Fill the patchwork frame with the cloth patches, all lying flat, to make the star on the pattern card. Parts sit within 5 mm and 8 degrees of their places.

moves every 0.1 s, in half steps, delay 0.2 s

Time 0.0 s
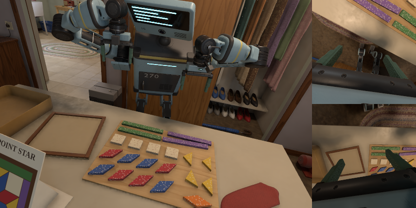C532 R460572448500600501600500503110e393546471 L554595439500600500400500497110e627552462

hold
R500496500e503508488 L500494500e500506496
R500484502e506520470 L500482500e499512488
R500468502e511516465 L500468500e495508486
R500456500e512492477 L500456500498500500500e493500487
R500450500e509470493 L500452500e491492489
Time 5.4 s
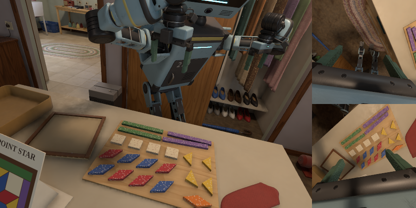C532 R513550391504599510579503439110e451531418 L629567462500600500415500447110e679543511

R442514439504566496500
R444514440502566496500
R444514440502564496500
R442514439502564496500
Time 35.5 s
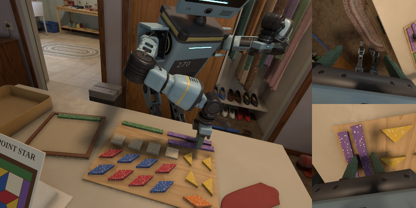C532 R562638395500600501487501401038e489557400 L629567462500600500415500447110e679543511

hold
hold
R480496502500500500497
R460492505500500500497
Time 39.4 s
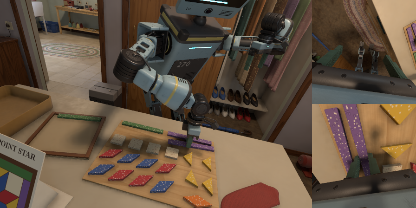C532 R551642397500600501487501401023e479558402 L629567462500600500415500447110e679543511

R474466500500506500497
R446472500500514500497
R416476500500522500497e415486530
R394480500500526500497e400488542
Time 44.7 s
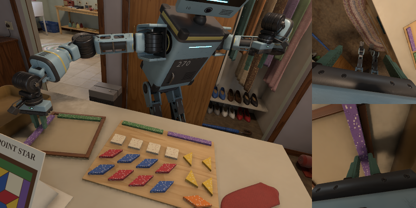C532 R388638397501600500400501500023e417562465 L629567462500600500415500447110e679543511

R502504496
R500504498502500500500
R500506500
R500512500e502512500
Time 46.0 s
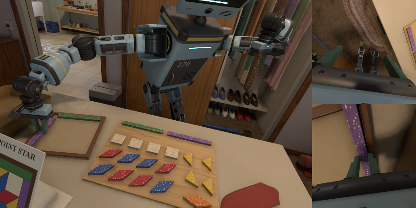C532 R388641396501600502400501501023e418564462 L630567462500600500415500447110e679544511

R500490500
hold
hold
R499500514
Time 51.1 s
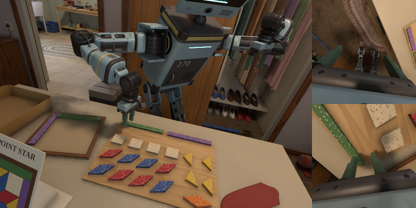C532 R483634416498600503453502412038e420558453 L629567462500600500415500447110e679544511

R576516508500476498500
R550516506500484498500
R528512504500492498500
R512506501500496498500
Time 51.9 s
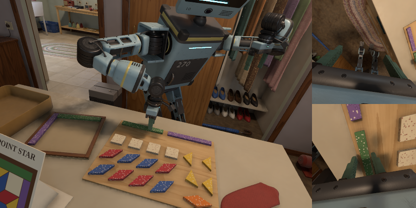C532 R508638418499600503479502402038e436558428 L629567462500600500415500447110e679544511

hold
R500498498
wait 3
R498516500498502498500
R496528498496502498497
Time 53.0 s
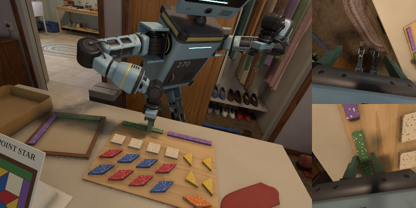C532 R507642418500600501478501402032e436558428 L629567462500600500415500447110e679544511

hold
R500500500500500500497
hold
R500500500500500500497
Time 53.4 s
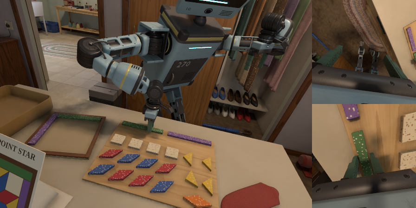C532 R507642418500600501478501402029e436559428 L629567462500600500415500447110e679544511

hold
R500500500500500500497
hold
R500500500500500500497
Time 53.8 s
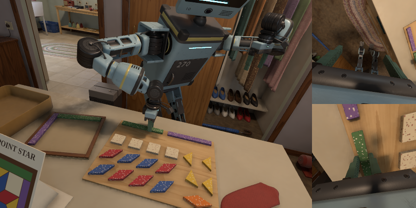C532 R507642418500600501478501402025e436559428 L629567462500600500415500447110e679544511

hold
R500500500500500500497
R500500500500500500497
R500500500500500500497
R500500500500500500497
R500500500500500500497
R500498500500500500497
R500482500500500500497
R496468498500500500497
R477466488500500500497
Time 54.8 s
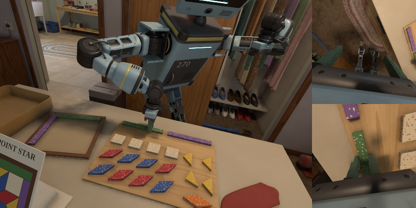C532 R507642418500600501478501402023e436559428 L629567462500600500415500447110e679544511

R452474476500498500497
R425478462500494500497
R403480452502492500497e452500581
R392486448500492500497e458504577
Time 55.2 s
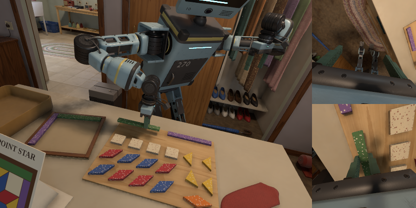C532 R500635414501600501480501402023e430557434 L629567462500600500415500447110e679544511

R388496445500492502497e469508568 Le500496502
R386500443500492502497e478506552
R386500443500492500497e487504537
R384500443500492500497e490500527
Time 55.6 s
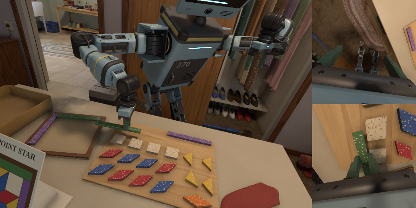C532 R477633402501600501486501401023e421558451 L629567462500600500415500447110e679544511

R386500443500492502497e495500514
R386500441500490502500
R388502443500490502500
R392504446500492500500e505500482
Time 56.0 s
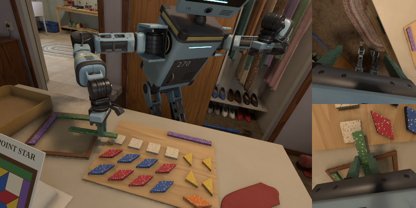C532 R453633390501600501491501400023e419558457 L629567462500600500415500447110e679543511

R398508448498492500500e508504475
R415512455498494502500e514502469
R435514465500494502500e515498467
R458514477e514498475
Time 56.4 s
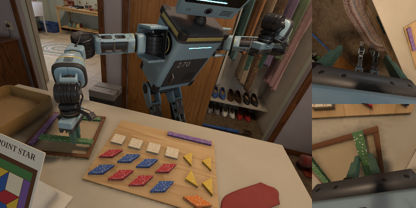C532 R430634378502600500497500400023e420558453 L629567462500600500415500447110e679544511

R475512488e507500485
R490506493
R496502500
hold
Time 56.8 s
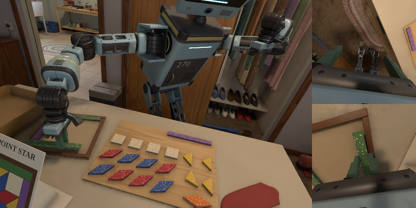C532 R422637374501600500499500400023e423558447 L629567462500600500415500447110e679543511

hold
hold
hold
R502502500
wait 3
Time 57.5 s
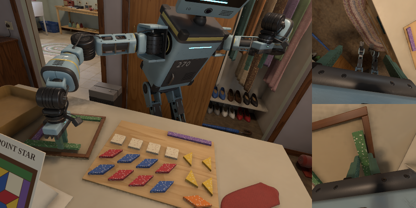C532 R422637373501600500499500400023e423558447 L629567462500600500415500447110e679543511

R500504500498498500500
R498512500
R498520500
R500524498
R498518498
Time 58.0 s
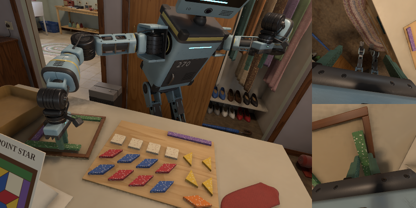C532 R422638374501600500500500400023e423558447 L629567462500600500415500447110e679543511

R496508498
hold
hold
R500500500500498500510
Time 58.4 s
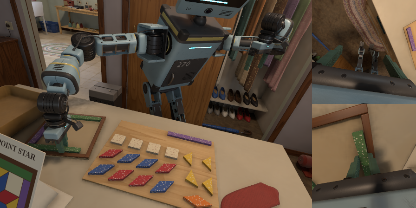C532 R422642373501600500500500400023e424558445 L629567462500600500415500447110e679543511

R500500500500498500506
R500500500500500500500
hold
hold
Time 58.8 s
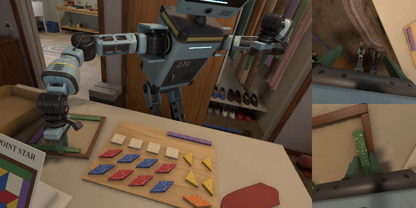C532 R422642373501600499501499400029e424558445 L629567462500600500415500447110e679543511

hold
R500484500
R504468500500500500509
R524466506500502500500
R551476512
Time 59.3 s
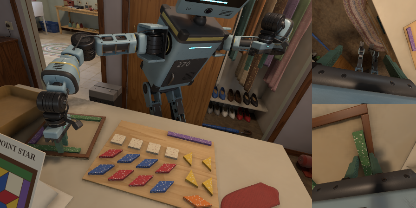C532 R422640373501600499501499400029e424558446 L629567462500600500415500447110e679543511

R579482516500504500500e495502518
R601484520500506500500e495506512
R615490521500506500500e500502502
R620496525500504500500e503498490
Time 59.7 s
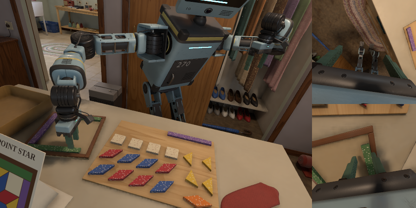C532 R434634376501600499498499400038e422558449 L629567462500600500415500447110e679543511

R622500526500504500500e510496479
R622502526500506500500e514498469
R620500525500506498500
R624500526500506498500
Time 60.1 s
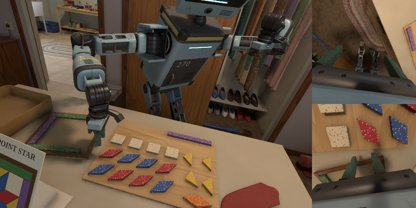C532 R460634382500600499495499400038e423558448 L629567462500600500415500447110e679543511

R622500526500506500500
R622500526500506500500
R622500526502506498500
R622500526502504498500
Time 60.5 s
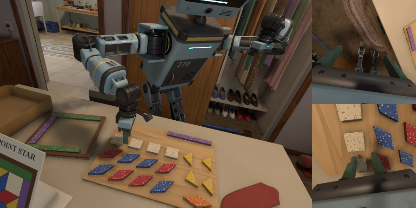C532 R486634388500600499490499400038e428557438 L629567462500600500415500447110e679543511

R622500526500504498500e570490425
R622500526500506498500
R620498525500506500500
R622500527500506500500
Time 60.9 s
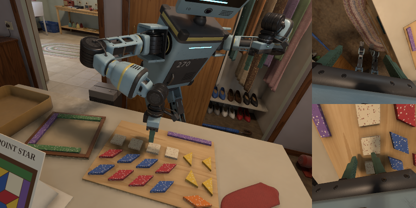C532 R512633393500600500487500401038e441556422 L629567462500600500415500447110e679543511

R622500526500506498500
R620500527500506498500e606498450
R616504525500504500500e614498457
R610508525500504500500
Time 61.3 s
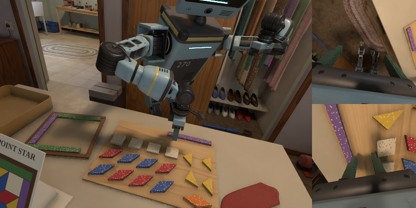C532 R538634399500600500482500402038e462555408 L629567462500600500415500447110e679543511

R591514521
R573516516500504498500
R547516510
R528510506
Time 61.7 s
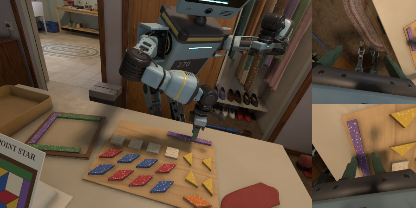C532 R559636404499600500479500402038e485556401 L630567462500600500415500447110e679543511

R512506503
hold
hold
hold
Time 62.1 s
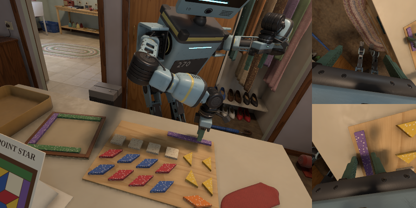C532 R565638406500600500478500402038e492558400 L629567462500600500415500447110e679543511

hold
hold
R498498498
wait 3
R500514498
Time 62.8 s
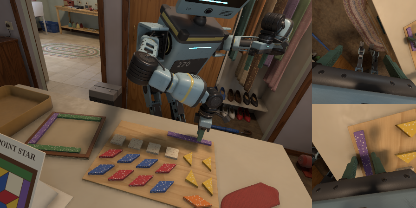C532 R565637405500600500478500402038e491558400 L629567462500600500415500447110e679543511

R498526498500500500497
R498524500
R500512500500500500497
hold
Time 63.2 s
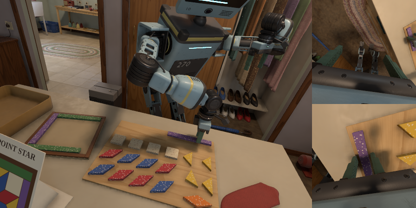C532 R564641405500600500478500402035e492560400 L629567462500600500415500447110e679543511

hold
R500500500500500500497
R500500500500500500497
R500500500500500500497
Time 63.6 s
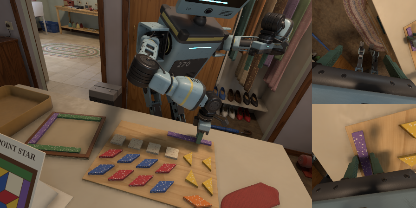C532 R564642405500600500478500402029e492560400 L629567462500600500415500447110e679543511

hold
R500500500500500500497
hold
R500500500500500500497
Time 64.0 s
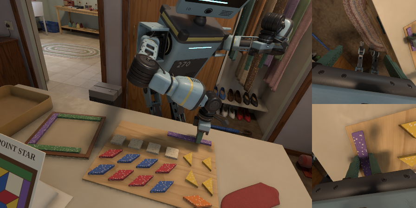C532 R564642405500600500478500402025e492560400 L629567462500600500415500447110e679543511

hold
R500500500500500500497
R500500500500500500497
R500500500500500500497
R500500500500500500497
R500500500500500500497
R500496500500500500497
R500482500500500500497
R496468498500502500497
R474468496500510500497e472474502
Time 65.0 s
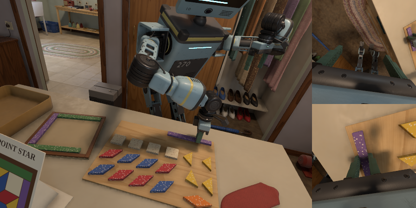C532 R564641405499600501478500402023e492560400 L629567462500600500415500447110e679543511

R446474492500518500497e441480507
R415476487500526500497e413484515
R393480484500532500497e392488526
R379488483500538500497e381494539
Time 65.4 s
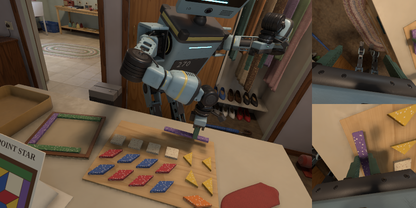C532 R557635404500600500469500405023e485556401 L630567462500600500415500447110e679543511

R373494482500540500497e380498551
R371500482500540500497e383498561
R371502482502540500497
R373500482502540500497
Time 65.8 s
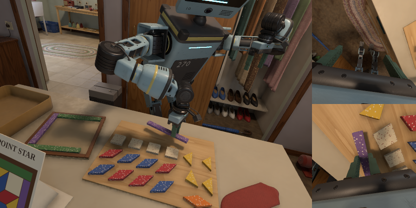C532 R531632400500600500444500417023e461555409 L629567462500600500415500447110e679543511

R371502482500540500497
R369500482500540502497
R371500482500540502497
R373500482500540500497
